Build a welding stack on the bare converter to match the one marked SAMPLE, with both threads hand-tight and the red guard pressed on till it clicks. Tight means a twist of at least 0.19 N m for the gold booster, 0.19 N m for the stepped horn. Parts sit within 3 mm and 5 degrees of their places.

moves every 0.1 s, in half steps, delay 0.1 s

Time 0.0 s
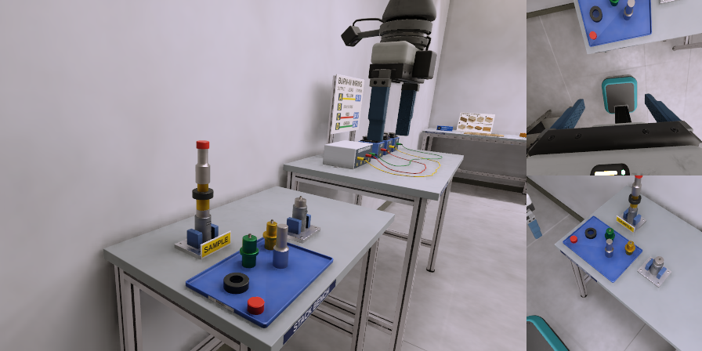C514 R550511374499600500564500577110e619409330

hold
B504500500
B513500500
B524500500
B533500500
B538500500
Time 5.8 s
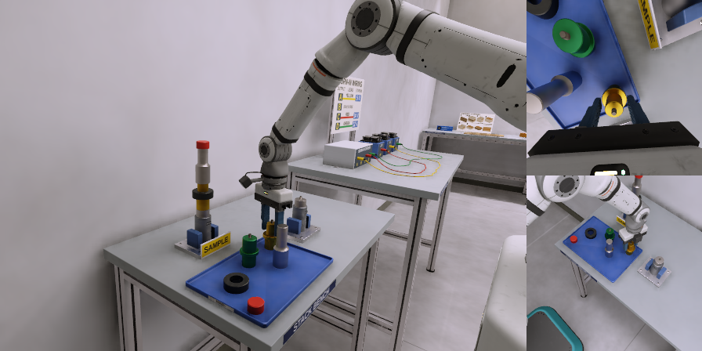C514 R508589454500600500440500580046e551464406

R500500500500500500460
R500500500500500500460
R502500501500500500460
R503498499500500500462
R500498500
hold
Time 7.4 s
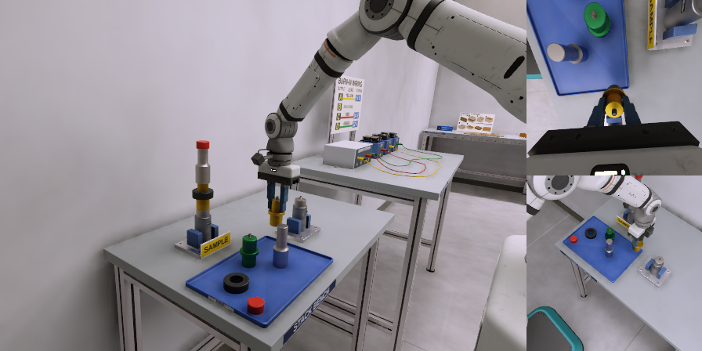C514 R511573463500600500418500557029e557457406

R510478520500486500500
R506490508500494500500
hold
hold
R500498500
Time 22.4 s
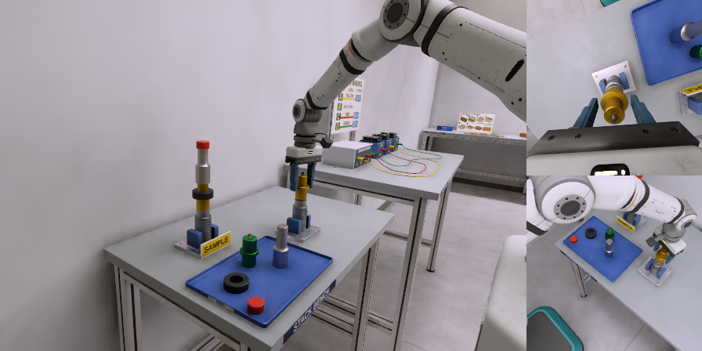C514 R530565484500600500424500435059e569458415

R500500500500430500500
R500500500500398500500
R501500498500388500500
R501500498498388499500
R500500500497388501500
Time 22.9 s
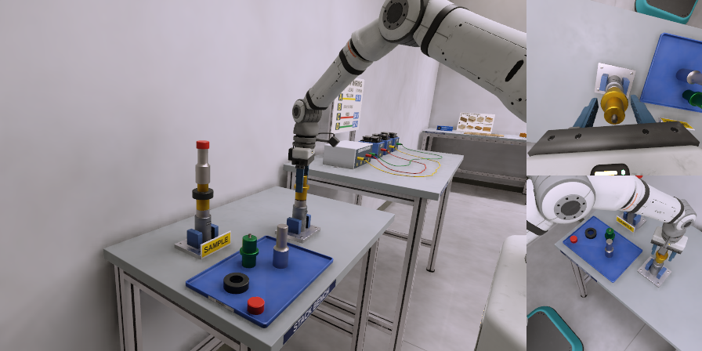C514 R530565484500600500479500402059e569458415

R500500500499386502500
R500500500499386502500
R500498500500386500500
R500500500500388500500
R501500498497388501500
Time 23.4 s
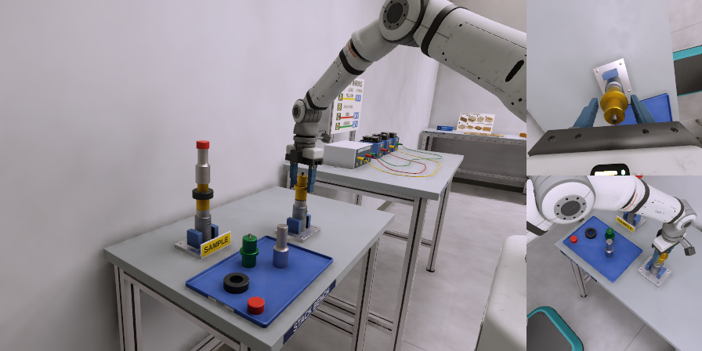C514 R530565484500600500574500433059e569459415

R501498498497386501500
R500500500500386500500
R500500500500386500500
R500500500499386502500
R502500501499388502500
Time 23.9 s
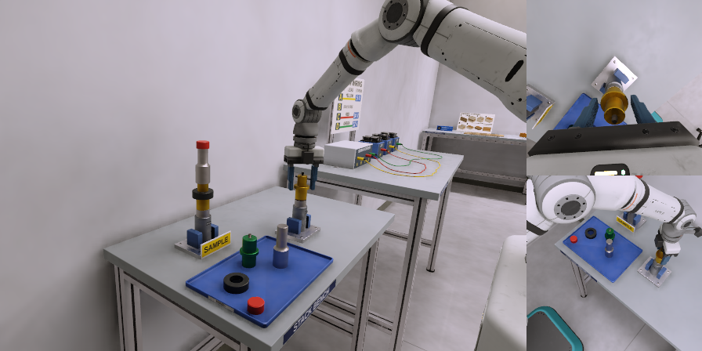C514 R530566484500600500595500530059e569459415

R500500500500388500500
R500498500500386500500
R500498500500386500500
R502498501500388500500
R500500500500388500500
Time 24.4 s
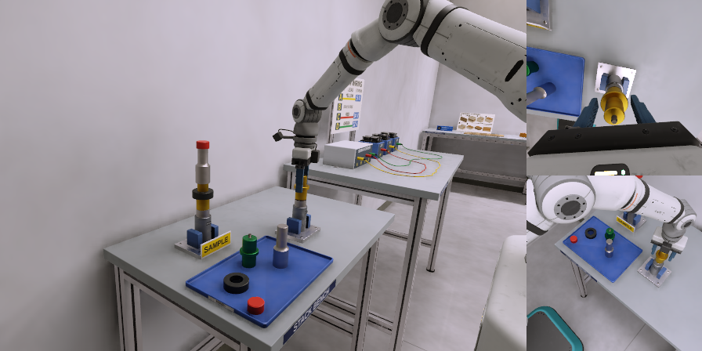C514 R530565484500600500522500598059e569459415

R498500499497386501500
R500500500497386501500
R502500501499388502500
R501500498500412500500
R501498498500456500500
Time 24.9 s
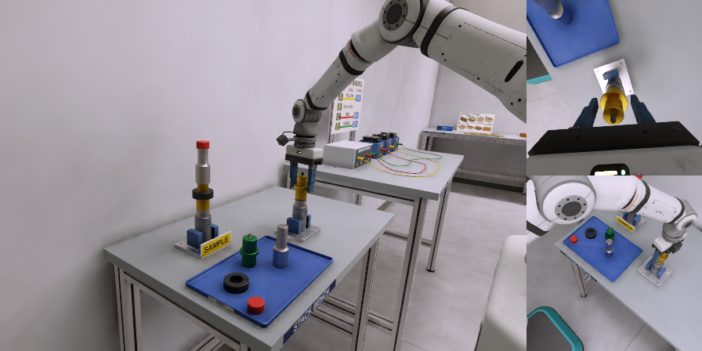C514 R530566484500600500427500568059e569459415

R500500500500488500500
hold
R500500500500500500460
R500498500500500500460
R500498500500500500460
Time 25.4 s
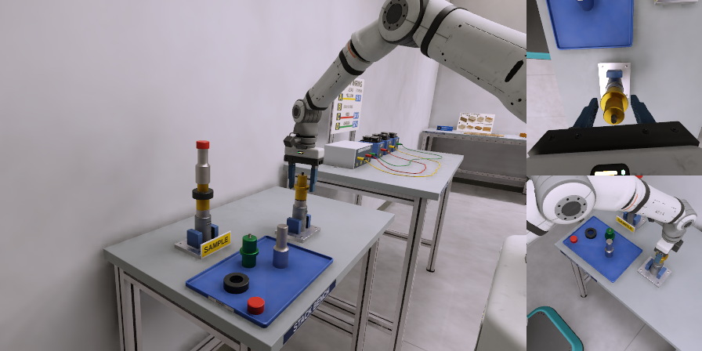C514 R530566484500600500415500552059e569459415

R500500500500502500460
R501500498500502500460
R501500498500500500490
R501500498500524500490
R500500500500570500490
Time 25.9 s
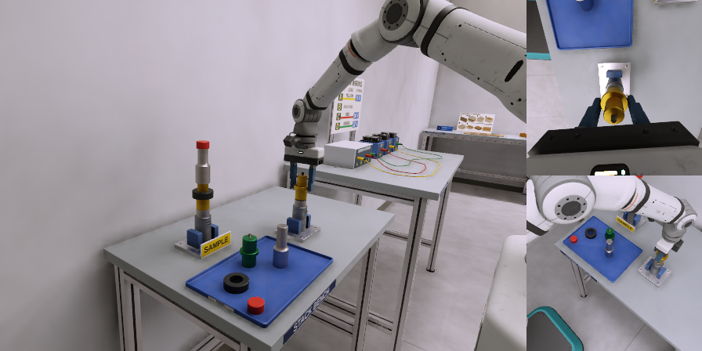C514 R530565484500600500415500553047e569459415

R500500500503602499500
R500500500503612499500
R500500500501612498500
R500500500501614498500
R500500500503614499500
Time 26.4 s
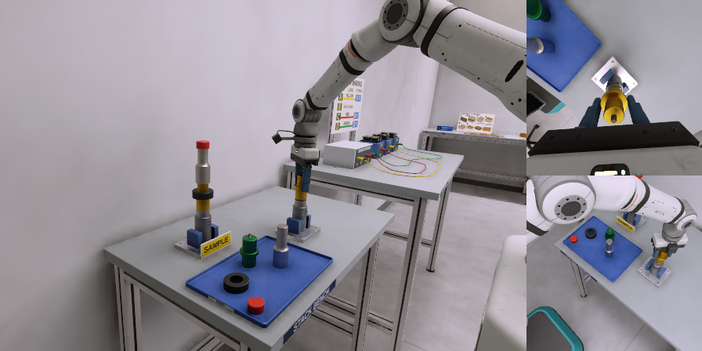C514 R530565484500600500483500599047e569459415

R500500500503614499500
R500500500503612499500
R500500500501612498500
R500500500501614496500
R500500500501614496500
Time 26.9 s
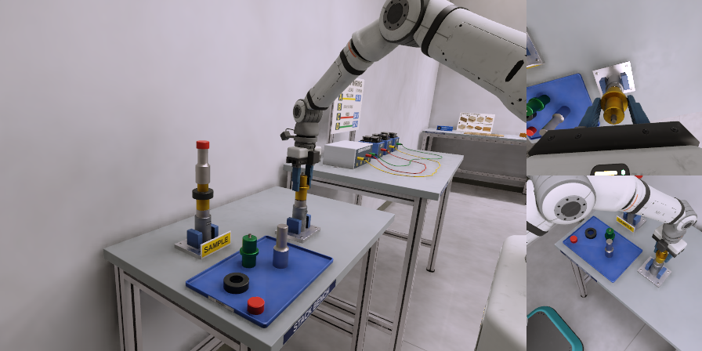C514 R530565484499600499577501564047e569459415

R500500500501614496500
R500500500501614496500
R500500500501612496500
R500500500499612496500
R502500501499614496500
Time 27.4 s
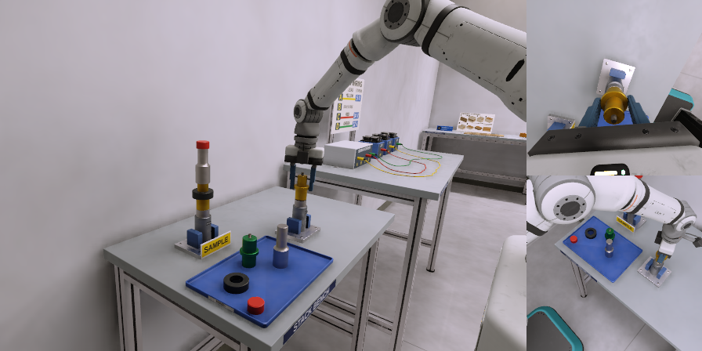C514 R530566484498600500597502475047e569458415

R502500501499614496500
R502500501498614495500
R502500501497614497500
R500500500498614499500
R501500498498614499500
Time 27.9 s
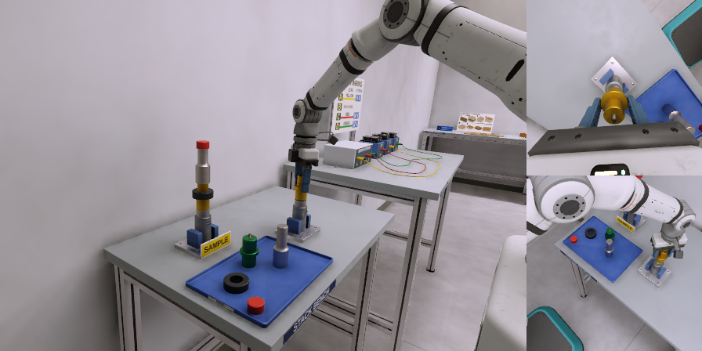C514 R530566484499600501517501402047e569458415

R501500498498612499500
R501500498498612499500
R501500498498588499500
R501500498498546499500
hold
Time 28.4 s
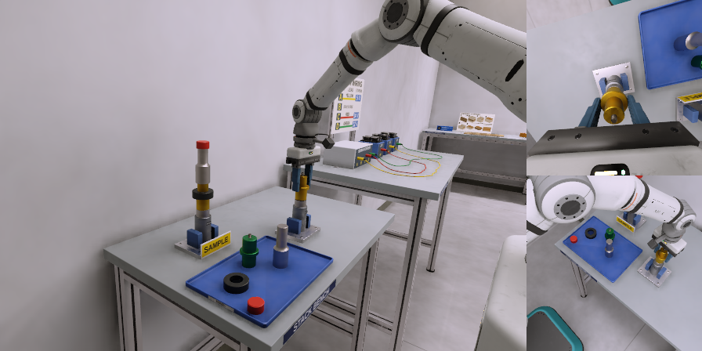C514 R530566484500600501428500430047e569458415

hold
hold
R501500498498500499515
R501500498498500499512
hold
hold
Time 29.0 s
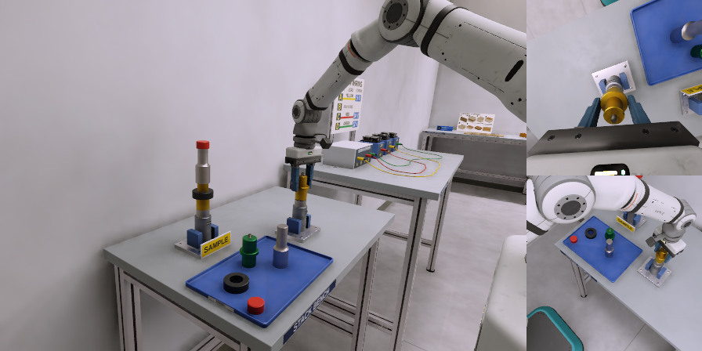C514 R530566484500600500424500435053e569459415

hold
hold
R500500500500474500500
R500500500499430502500
R500500500499398502500
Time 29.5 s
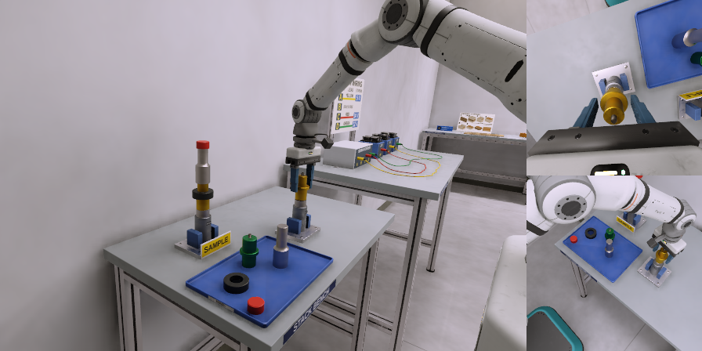C514 R530566484500600500434500425059e569459415

R502498501499388502500
R500498500500386500500
R500498500500388500500
R500500500499388502500
R500500500497386501500
